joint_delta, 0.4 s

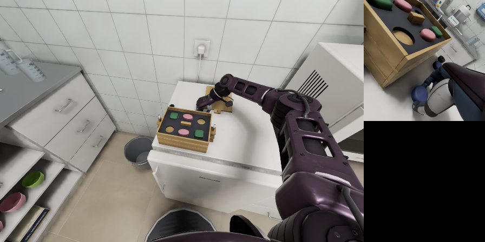R joints 80 42 -96 61 127 -62 -77, 565 -194 15, 0 0 -100, 14 99 0, 16, tips 13 19 104, 13 59 105, 5 36 60, -8 34 54, -18 33 49. Torso joints 646. Base. Camera 128 -16 513, 63 -11 -77, -17 -99 0

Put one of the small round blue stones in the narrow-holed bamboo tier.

R550515510533497442516485t501512497i502488497m500500496r500500497l501500497 B500500500
